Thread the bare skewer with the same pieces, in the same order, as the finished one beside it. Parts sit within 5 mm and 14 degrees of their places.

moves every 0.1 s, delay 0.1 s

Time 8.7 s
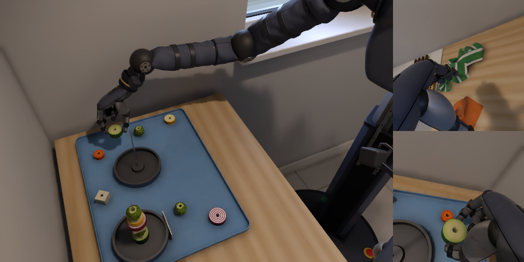C548 R435670407504594466401500488023t515520624i515572625m506544568r491541561l479540555e532632458 L557627282500600500566500575096t515512623i521394624m504394625r487393622l472396602e645612282

R516458480i500494499m500500498
R520462477t500507499i501493499r500501498l500500499
R523469474m500500498r500501498l500500498
R524477473
R520488477m500501499l500501499
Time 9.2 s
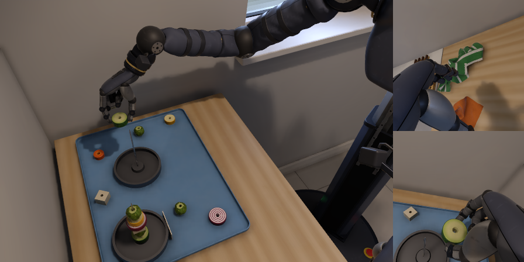C548 R446650395504594466401500488023t515520624i515571625m506544566r490542558l478541553e531632458 L557627282500600500566500575096t515512623i521394624m504394625r487393622l472396602e645612282

R514496484
R507500492i500495499
Rt500504500i500497500m500500501l501500501
Rm500499502r500500501l501499501
Rr500499502l501499502
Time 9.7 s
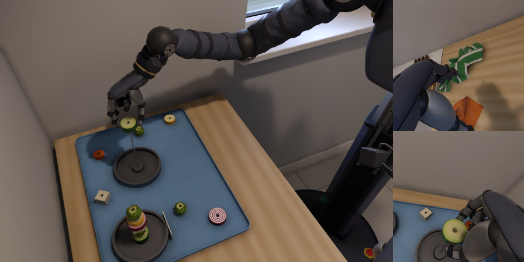C548 R451648389504594466401500488023t515520624i515572626m506545566r490542558l479541553e532633456 L557627282500600500566500575096t515512623i521394624m504394625r487393622l472396602e645612282

R500501500i501495499
R500504499
R501508499
R501511500
R500514500
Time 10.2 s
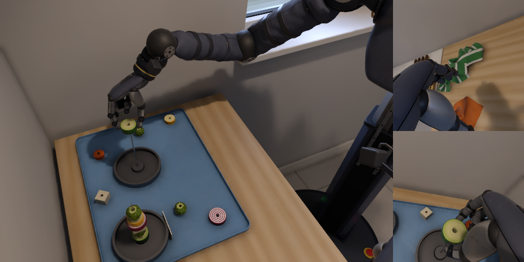C548 R451650389504594466401500488023t515520624i515571625m506544567r490541560l479540554e533634456 L557627282500600500566500575096t515512623i521394624m504394625r487393622l472396602e645612282

R500519500
R501526500
R501534500
R500540500
R500543500
